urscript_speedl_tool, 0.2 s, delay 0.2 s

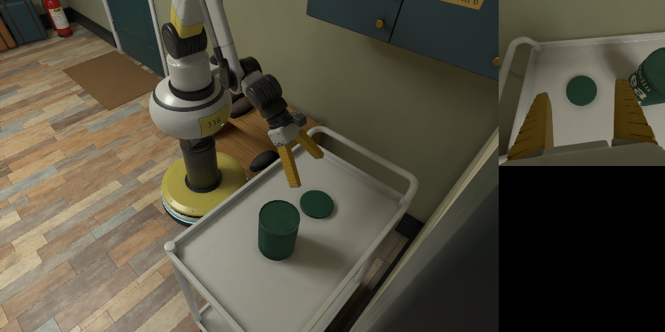R 167 660 597, 51 78 -37, -58 0 -81, 111. Camera 1510, 0 73 69, 100 1 0

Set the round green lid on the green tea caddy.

speedl(in_tool([-0.027, -0.022, 0.177, 0.00, 0.00, 0.00]), a=5)
rq_move(0)
